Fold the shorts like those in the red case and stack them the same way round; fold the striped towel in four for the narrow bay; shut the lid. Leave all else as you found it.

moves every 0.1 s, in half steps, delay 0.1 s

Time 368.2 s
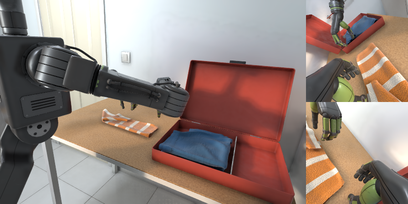C519 R514592484500600503510497599042t515519624i521575626m504576625r487577622l472579609e516538383 L464595514508600496411509544053t515487624i521419625m504419626r487418622l472416609e370540506

R468558541503526499500t500501500i500499500l500499500e465540549 L498516503
R478550531503522499500t500499500i499500500m500499500r500499500e470534538 L499514502
R488538518503516499500 L498510499
R496518507501510498500t500499500 L497506498
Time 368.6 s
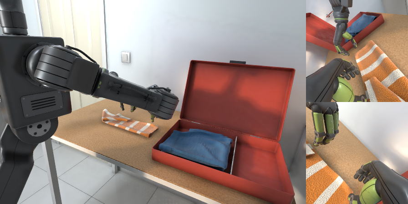C519 R507604494501600505528495596039t515520624i521574625m504575625r487575622l472577609e510545393 L464599515508600496411509545053t515487624i521419625m504419626r487418622l472416609e370542505

hold
Ri501500500 L499498497
hold
hold
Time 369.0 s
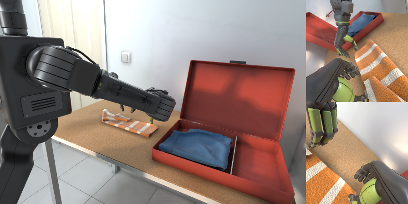C519 R507607495502600505532495595040t515519624i521574626m504575625r487575622l472577609e508547394 L464600515508600496411509545053t515487624i521419625m504419626r487418622l472416609e370543505

hold
hold
L501498498
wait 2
R499500497 L502498494t500499500i500501500m500502499r500501500
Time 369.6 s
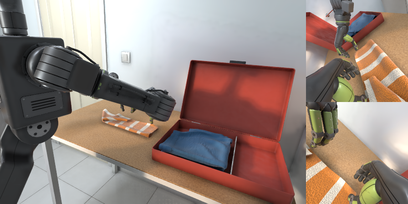C519 R507607495502600505532495595040t515519624i521574626m504575625r487575622l472577609e508547394 L464600516508600496411509545053t515487624i521419625m504419626r487418622l472416609e371543505

R504506498499508502500 L515512484502500501500t500495500i500505500m500506499r500505500l500504500
R508516498496514502500 L528528475502500504500m500505500e538504489
R506522499496510502500 L522538481502500504500t500495500i500505500m500504500r500505500l500504500
R501524498496504502500 L507538493502500504500t501497500i500502500m500501500l500504500
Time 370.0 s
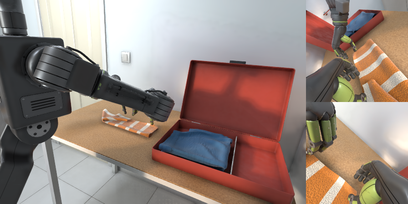C519 R508609495501600503538497593040t515519624i521574626m504575625r487575622l472577609e507548395 L468605512506600497411507545044t515483624i521423625m504424625r487423622l472420609e374543504

R499522497 L498536496502500504500t501488498i499506499m500503499
R497518498498500499500 L497530498t500497500i500502500m500501500
R498514499 L498522499t501490498i500506499m500504499
R498510499i500499500r500496500l500496500 L498514499t500504501i500499501m500499501r500504500l500504500
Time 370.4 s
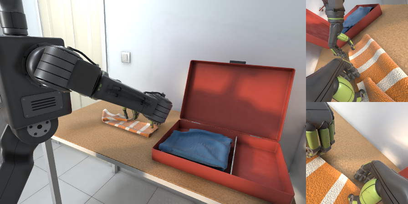C519 R509614494500600501539499592040t515519624i521574626m504575625r487575622l472577609e506550397 L468612512504600498411505545033t515475623i521428625m504426625r487425622l472423609e378546502

R498504496t501507499i500496499m500498499r500494500l500493500 L496506499t500499500i500501500m500500501r500507500l500507500
R497502493t500505500i500495500m500495500r500496500l500496500 Lt500493499i500504499m500502500
R495500492l500498500 L492500502t501483496i500510498m500505499r500504500
R497500493t500503500i500499500m500500501r500497500l500498500 L492500502t502474492i499514497m500508498r500502500l500502500
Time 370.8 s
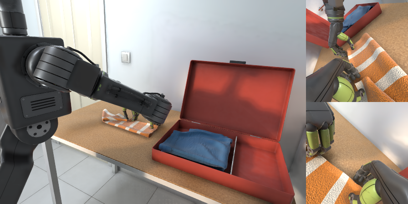C519 R508615494501600501539499592033t515522624i521570625m504571625r487570622l472572609e505550397 L468614512504600498411505545027t515472623i521432624m504428625r487431622l472430609e378547501

R497500493t501513497i499494498m500498499r500496500l500496500 L492500502t502477492i499512497m500508498r500503500l500503500
R495500492t500504500i500495500m500495500r500496500l500495500 L494498501t502485494i500509497m500508498r500504500l500505500
R495498492i500497501m500495500l500497500 L494496501t501490496i500508498m500506499r500505500l500505500
R497498493t500500501i500498501m500496500r500496500l500496500 L493496500i500509498r500504500l500504500
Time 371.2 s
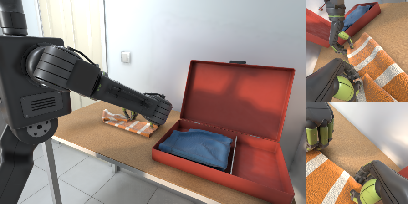C519 R508615493501600501539499592022t515530623i521565625m504567625r487566622l472568609e506551395 L467614513504600498411505545000t516454618i521440623m504437623r487435622l472434609e377548501

R497498493t500501501i500497500m500495500 L493498500t501489496i500511498m500504500r500504500l500503500
R495498492t500501501i500495500m500495500r500495500l500495500 L493498500i500511497m500505499r500503500l500503500
R495498492t500502501m500495500 L492498502t502487495i499512496m500506499r500503500l501503500
R498498492t500502501i500495500m500495500r500495500l500496500 L492498502t502486493i499513495m500506498r500503500l501503500
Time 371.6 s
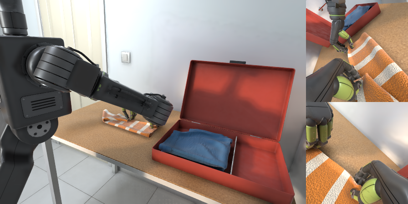C519 R507615492501600501539499592014t515533624i521561626m504562625r487561622l472563609e506551394 L466614513504600498411505545000t516454620i521441624m504439624r487440622l472438609e376548502

R497498493t500503500m500496500 L492498502r500503500l500503500
R497498493t501506498i500494498m500498499r500494500l500494500 Lt502486493i500514495m501506498
Rt502517494i499489496m500495498r500494500l500494500 L496498499
Rt503522491i499486495m500494498 Li499514495r500501500
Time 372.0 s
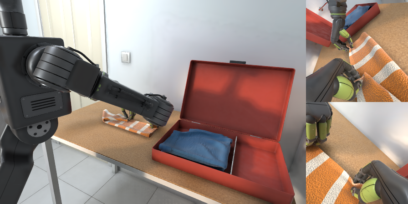C519 R507615491501600501538499592004t515538623i521557625m504557625r487555622l472558610e506551393 L465614514504600498411505545000t516453620i522441625m504440624r487443622l472441609e375547502

Rt502518493i499488496 Lt502485493m500506498l500501500
Rt502520491i499486495m501496498l500499500 Li498514495r500501500
Rt503523489i499484494m501495498r500499500l500498500 Li499515495m500507498
Rt503524488m501494497 Lt502484493r500501500
Rt503525488i499483493r500499500 Lr500501500l500501500
Rr500499500 Lt502483492i499516494m500507497r500502500
Rm500494497r500499500 Lm500508497l501502500
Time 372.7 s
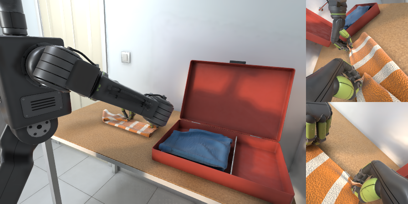C519 R507615491501600501539499592000t516541623i521556626m505555624r487551622l473553609e506551393 L465614514504600498411505545000t517453621i522441625m504441625r487445622l472443609e375547502

Rl500499500 Lt502483492
hold
R499494497 L497492501502498501500t501482491r500501500l500501500
R498486496499498502500 L493480500502492501500i498517493
R497476493 L484464499501488503500
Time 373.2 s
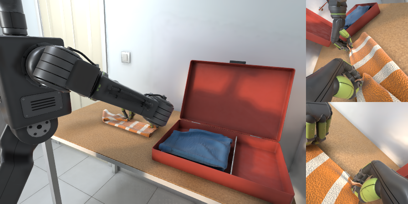C519 R507615491501600501539499592000t516541623i521556626m505554624r487550622l473552609e507551393 L464613514504600498410504544000t517453621i522441625m503443624r487447622l473445609e375547502

R495464492500496500500 L472448499501482503500
R493458488 L462442499501478503500e446460524
R491456485498496499500 L455446499502478504500
R492458483e515474491 L452450500501478503500
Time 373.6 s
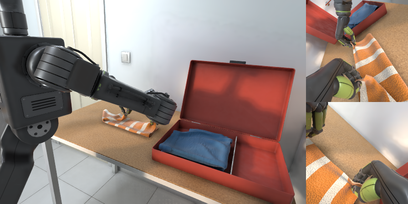C519 R506608489500600501537499593000t516541623i521556626m505554624r487550622l473552609e509548391 L459604514502600499405502532000t517453621i522441625m503443624r487447622l473445609e365541507

R492458483499496502500e515476488 L450456500498476503500
R490460482499496502500e512482489 L448460499497474505500
R488460478497496501500 L443462499497472505500
R488460475497496501500 L439464498495472504500m501506498
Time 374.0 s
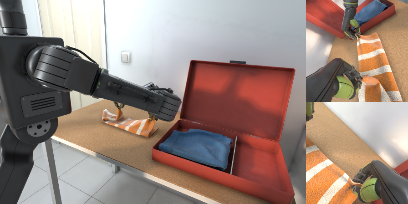C519 R504600486500600500534500594000t516541623i521556626m505554624r487550622l473552609e512544388 L448595515499600499401499515000t517453621i522441625m503443624r487447622l473445609e352534509

R486462474497496501500 L437470497495474504500
R485464471497496501500 L437472497496476502500
R484468470499496502500 L437474494496476502500
R483474467499496502500 L435480493495474504500r500501500l500501500
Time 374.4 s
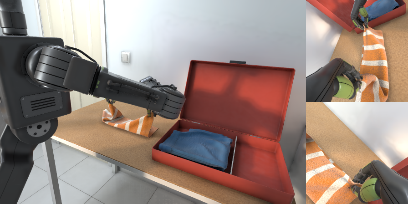C519 R501592480500600498531502595000t516541623i521556626m505554624r487550622l473552609e515540384 L435588514497600496400497495000t517453621i522441625m504446624r487447622l473445609e337529508

R482482465497496501500 L434486491497474505500
R482488462497496501500 L432492487496472507500
R479496460499494502500 L434498483496474507500t502482491
R478500457499494502500 L435502482496474507500
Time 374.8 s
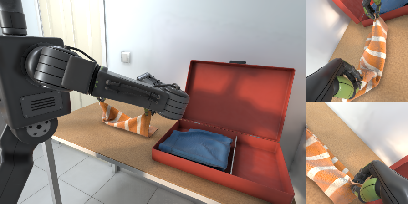C519 R498588473499600497529503596000t516541623i521556626m505554624r487550622l473552609e517539379 L420585513495600492403494475000t517452621i522441625m504447623r487448622l472446609e324525504

R477502454498496503500 L436506477496476507500
R476504453498496503500e505494470 L438508474495476508500
R475504450499496502500 L439510472495476508500
R475504450497496501500 L441512469495474508500i497518494
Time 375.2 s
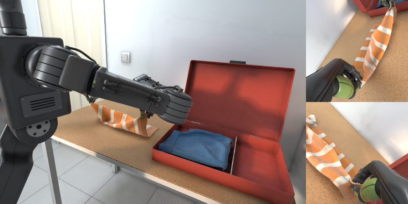C519 R492588464497600496525505597000t516541623i521556626m505554624r487550622l473552609e518538372 L406587508493599488410488458000t517452621i523441625m504447623r487448622l472446609e313523498

R475508448496496502500 L444514466496472507500t502482491
R473512449498496503500 L446518465495474508500i498518493m500503499
R473518446498496503500 L448524463495478508500t503481490i499519492r500501500l500501500
R473526446495496504500 L453530462495482508500t503480490m500504498
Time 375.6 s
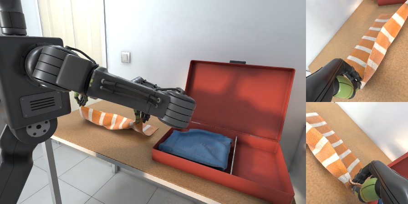C519 R487590453497600494522507597000t516541623i521556626m505554624r487550622l473552609e518538364 L394590501490598482421481441000t515453621i520441626m504447623r487448622l472446609e305520492

R475532450493496503500 L459536461495484508500
R476538453495498504500 L463540462495486508500
R476544456495498504500 L468542465495486508500
R480544461496498502500 L475540469496488507500
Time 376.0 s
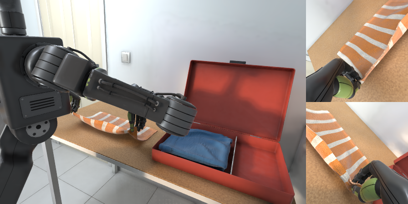C519 R481597442494599490520511597000t516541623i521556626m505554624r487550622l473552609e517540357 L384598493487596476430474433000t514452621i519441626m504448623r487449622l472447609e301519489

R485534471497498501500 L483532475497490505500
R491522480 L490520482498494503500
L497508491
hold
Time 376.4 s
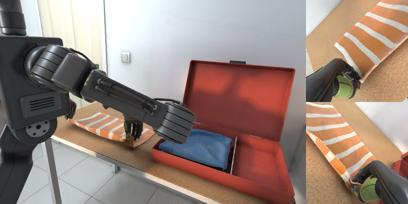C519 R478605436494599488518513597000t516541623i521556626m505554624r487550622l473552609e516543353 L380605487485595473437470429000t514452621i519441626m504448623r487449622l472447609e301521489

R498498499
L499498497
hold
hold
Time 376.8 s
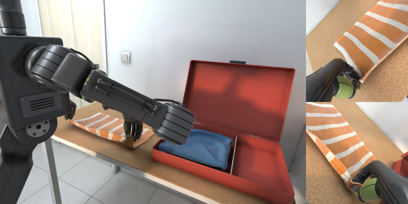C519 R478606436494599488518513597000t516541623i521556626m505554624r487550622l473552609e515543353 L380606487485595473437469429000t514452621i519441626m504448623r487449622l472447609e302521489

R502490501500502500500 L502488501503498499500
R504478505500504500500e506488506 L505476508
R508466510501508498500e507486512 L509462515503498499500
R512460518501512498500e507488519 L515454524506496499500
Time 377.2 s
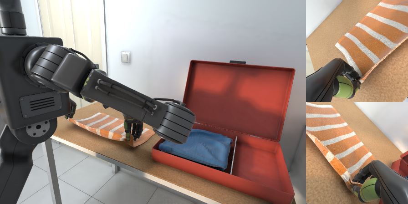C519 R478604437493599488520513597000t516541623i521556626m505554624r487550622l473552609e516542354 L381603488485595473437470428000t514452621i519441626m504448623r487449622l472447609e301521489

R515460524501514498500 L519454529506496499500
R517462528499514497500 L522456536506496499500
R521468530499514497500 L524462540506496499500
R521474533499512497500 L526466544504496498500
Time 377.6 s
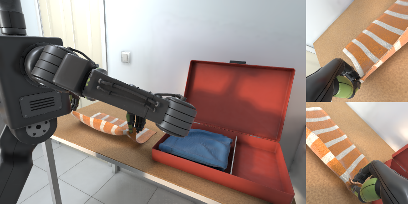C519 R481596442494599489529512595000t516541623i521556626m505554624r487550622l473552609e517540358 L385594495487596477439474425000t514452621i519441626m504448623r487449622l472447609e302520490

R522478536499510497500 L526472544504494498500
R524480537501510498500 L528476545506494499500e526500522
R524484537500510500500 L530480546506494499500
R524488537500508500500 L530484549506496499500
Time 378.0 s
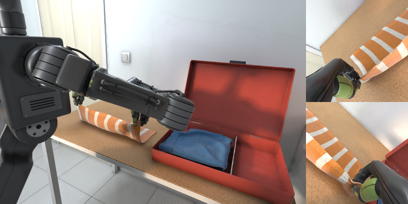C519 R486591450494599489537512592000t516541623i521556626m505554624r487550622l473552609e518540365 L391589505489597479442477422000t514452621i519441626m504448623r487449622l472447609e306520493

R524494537499508497500 L529492547503496499500
R523500539498508499500 L530498549503496499500
R523508539498508499500 L529508547503496499500
R524514537498508499500 L529518547503496499500
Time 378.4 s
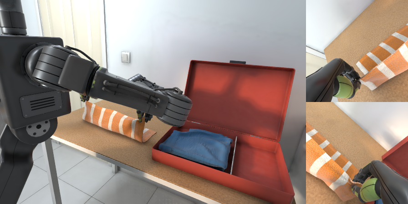C519 R491590459494599489543513589000t516541623i521556626m505554624r487550622l473552609e517540373 L397587516490598481444479420000t514452621i519441626m504448623r487449622l472447609e313522498

R523520534497506501500 L526524544
R521524533499506502500e492506531 L526528541502498501500
R519528529498506499500e492506531 L525534538502496501500
R519532529498506499500 L524538537
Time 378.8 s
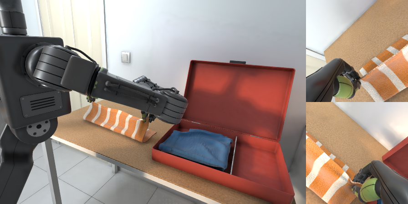C519 R496595467493599487548515587000t516541623i521556626m505554624r487550622l473552609e515542380 L404592526490598482446479418000t514452621i519441626m504448623r487449622l472447609e320525502

R517534528497506501500 L520540535
R515538524496504502500 L518542531
R513544520496504502500t503525488 L516548527e532516509
R512546518496504502500 L515550522
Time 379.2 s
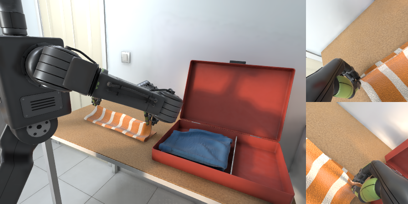C519 R500602473492598485551518584000t516541623i521556625m505554624r487550622l473552609e513544386 L408602535490598482447479418000t514452621i519441626m504448623r487449622l472447609e328530504

R508538513497502501500 L511540517
R505530508497502501500 L506530509
R503516502m500494498 L502516504
hold
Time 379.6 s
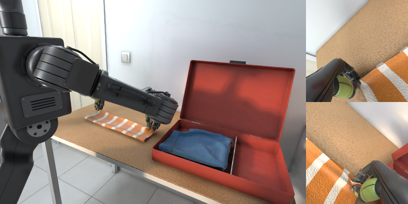C519 R502611477490598482553521582000t516541623i521556625m505554624r487550622l473552609e509548390 L411611539490598482447479418000t514452621i519441626m504448623r487449622l472447609e333533505

hold
Rm500494497r500499500
Ri498483493
R500498500t502521491i499486494m500496498r500501500l500501500 L503496499t503486493i501516494m501502499r500499500l500499500
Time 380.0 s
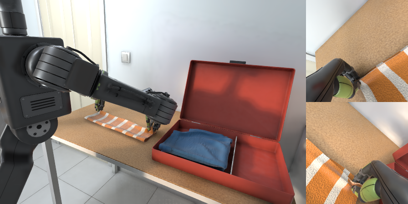C519 R503612477490598482553521582000t515541623i521556625m504554624r487550622l473552609e509548391 L411612539490598482447479418000t514452621i519441626m504448623r487449622l472447609e333534505

R503498502t501507498i500494498m500501500r500506500l500505500 L503496502t502499499i501508497m501497501r500495500l500495500
R504498505t501494501i501504500m500507501r500510500l500510500 L502498504t501513503i501499499m500492502r500490500l500491500
R504496505t500494501i500503500m500505501r500507500l500508500 L502498504t500513503i500500499m500493502r500493500l500493500
R503496502t500487501i500509499m500510500r500508500l500509500 L503496502t500519503i500494500m500488502r500492500l500494500
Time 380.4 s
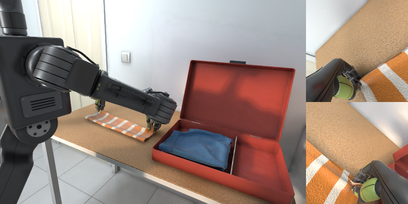C519 R503612478490598482553521582004t515539623i521558625m504558625r487557622l473559609e509548391 L411612540490598482447479418002t515459623i521441625m504444624r487442622l472441609e334534506

R503498502t500493501i500504500m500504500r500504500l500504500 L505496503t500510501i500496500m500492501r500496500l500496500
R503498502t500492500i500507500m500506500r500508500l500507500 L505498503t500508500i500491499m500488500r500493500l500492500
R503498502t500497500i500503500 L503498502t500501500i500495499m500492500r500496500l500495500
R502498504t500494500i500506500m500506500r500507500l500507500 L503496502t500504500i500492499m500489500r500493500l500493500
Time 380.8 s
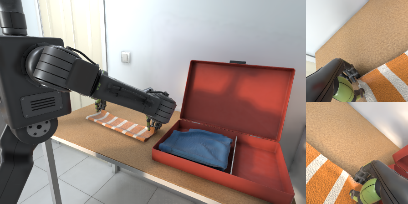C519 R504612479490598482553521582022t515528624i521565625m504565625r487565622l473567610e509548392 L412612541490598482447479418025t515473624i521433625m504432625r487435622l472433609e335534506

R502498504t500497500i500503500m500503500r500503500l500504500 L503496502t500504500i500493500m500491500l500495500
R502498504t500494500i500506500m500505500r500506500l500506500 L503498502t500506500i499492500m500491500r500494500l500494500
R503498502t500497500i500503500r500503500l500503500 L503498502t500506500i500496500m500498500r500495500l500494500
R503498502t500494500i500506500m500506500r500506500l500506500 L502496504t500505500i500499500m500502500r500495500l500495500
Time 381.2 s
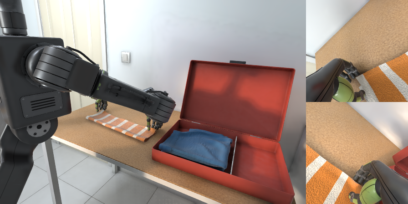C519 R504612480490598482553521582031t515524624i521570625m504570625r487570622l473572610e508548393 L413612542490598482447479418038t515477624i521425625m504422625r487429622l472427609e336535506

R503498502t500497500i500503500m500503500r500503500l500503500 L502496504t500506500i500499501m500501500r500494500l500494500
R503498502t500494500i500506500m500506500r500506500l500506500 L503498502
R503498502i500504500 L503498502500500500500
hold
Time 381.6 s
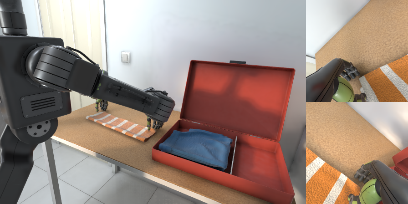C519 R505612481490598482553521582044t515518624i521577625m504577625r487577622l473579610e508548394 L414612543490598482447479418047t515484624i521422626m504422625r487422622l472420610e337535506

R501498498
L501498498
hold
R499496497 L499496497
R499486497 L501486496
R501472498 L499470497
